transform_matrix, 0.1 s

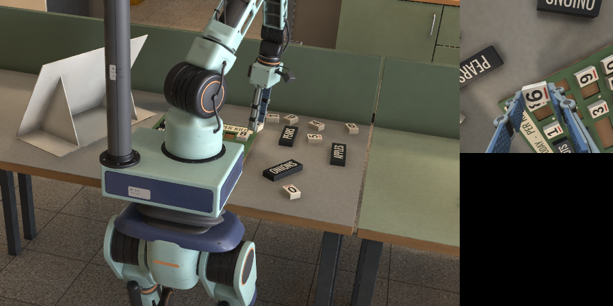R 483 -56 88, -4 10 -99, -98 20 6, 43. Base. Camera -1236 -390 850, 87 21 -45, 26 -96 6
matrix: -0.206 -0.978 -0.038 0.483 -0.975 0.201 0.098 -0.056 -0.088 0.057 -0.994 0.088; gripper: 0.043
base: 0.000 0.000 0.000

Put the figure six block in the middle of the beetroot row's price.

matrix: -0.066 -0.996 -0.063 0.459 -0.992 0.059 0.110 -0.010 -0.106 0.070 -0.992 0.086; gripper: 0.033
